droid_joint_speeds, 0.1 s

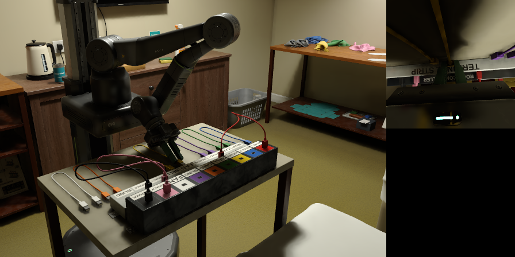R joints -29 84 128 24 -84 16, 417 25 25, 81 -1 -58, 2 100 0, 15. Torso joints 543. Base. Camera 1253 -632 566, -70 61 -38, 66 75 0

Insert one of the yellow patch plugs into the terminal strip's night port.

[0.02, -0.99, 0.27, -0.16, 1.06, 0.08, 1.00, -0.001, 0.000, 0.000, 0.00]
